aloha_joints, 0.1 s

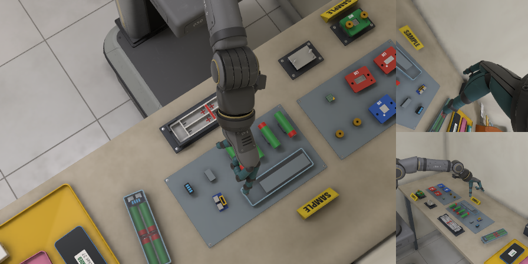R joints 24 17 2 83 -10 36 -16, 558 -223 213, 0 -35 -94, 99 -11 4, 61, tips 13 -11 103, 13 89 104, 5 37 63. Torso joints 473. Base. Camera 704 -403 1230, -23 16 -96, 56 83 0
[0.411, 0.303, 0.031, 1.454, -0.173, 0.635, -0.288, 0.75, 0.013, -0.011, 0.103, 0.013, 0.089, 0.104, 0.005, 0.037, 0.063, 0.473, 0.000, 0.000, 0.000]

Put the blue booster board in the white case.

[0.406, 0.305, 0.027, 1.481, -0.178, 0.607, -0.280, 0.75, 0.013, -0.010, 0.103, 0.013, 0.089, 0.104, 0.005, 0.037, 0.063, 0.448, 0.000, 0.000, 0.000]
